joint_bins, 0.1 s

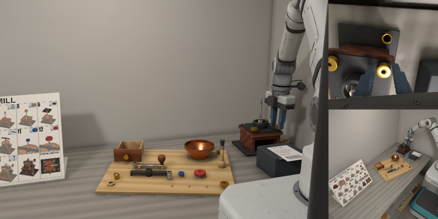R joints 24 47 87 4 44 56, 629 -237 108, 4 3 -100, -99 -13 -5, 30. Torso joints 512. Base. Camera -391 449 488, 94 -23 -26, -25 -97 -3

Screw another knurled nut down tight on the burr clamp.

128 128 129 127 127 91 70 128 128 128 128
